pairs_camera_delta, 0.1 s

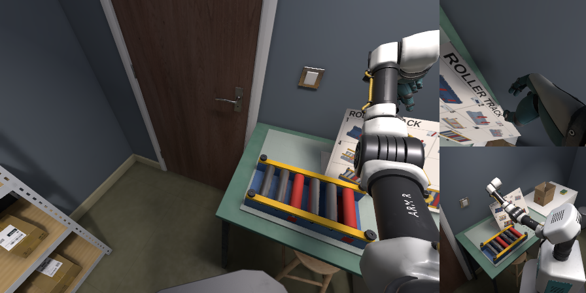R 612 -141 612, 53 77 36, 30 -56 77, 41, tips 15 19 124, 24 75 126, 7 75 125, -10 40 66, -22 39 60. Base. Camera 653, 0 -71 -71

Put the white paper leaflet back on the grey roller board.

position x=+41 y=+20 z=-3 rotation rx=-0.5 ry=+4.3 rz=-1.8 thumb thumb_x=+0 thumb_y=+1 thumb_z=+0 index index_x=+0 index_y=+1 index_z=+0 middle middle_x=+0 middle_y=+0 middle_z=+0 ring ring_x=+0 ring_y=+0 ring_z=+0 little little_x=+0 little_y=+0 little_z=+0 | base forward=+0 left=+0 turn_left=+0.0
